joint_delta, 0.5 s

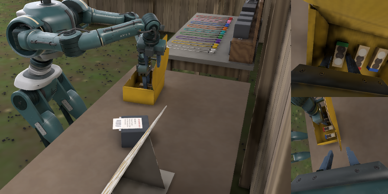R joints 97 24 -82 56 109 -92 -55, 589 -117 242, -4 37 -93, 100 1 -4, 42. L joints 81 30 -96 91 77 -76 65, 497 114 19, 9 -1 -100, 2 -100 1, 43. Torso joints 358. Base. Camera 912 -1336 747, -25 85 -47, 96 28 1

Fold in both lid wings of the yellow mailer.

L523508517516520471501499 B500500500
